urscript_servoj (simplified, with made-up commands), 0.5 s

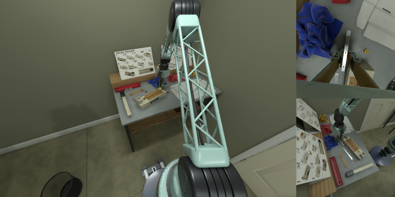R joints 20 56 86 0 38 54, 867 -309 34, 0 0 -100, -96 -27 0, 15. Torso joints 161. Camera 55 180 792, 65 -26 -71, -37 -93 0
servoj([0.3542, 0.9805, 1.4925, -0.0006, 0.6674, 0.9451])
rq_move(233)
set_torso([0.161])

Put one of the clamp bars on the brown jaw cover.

servoj([0.3472, 0.8820, 1.5233, -0.0004, 0.7367, 0.9519])
rq_move(243)
